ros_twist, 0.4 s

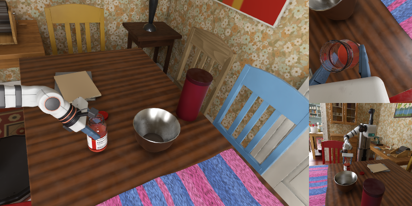R 436 -487 127, 59 -19 -79, -32 -95 -1, 74. Camera 314 -978 719, 45 63 -63, 87 -47 15

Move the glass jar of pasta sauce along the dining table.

twist: {linear: {x: -0.036, y: -0.034, z: -0.040}, angular: {x: -0.01, y: 0.01, z: 0.01}}
gripper: {position: 0.064}
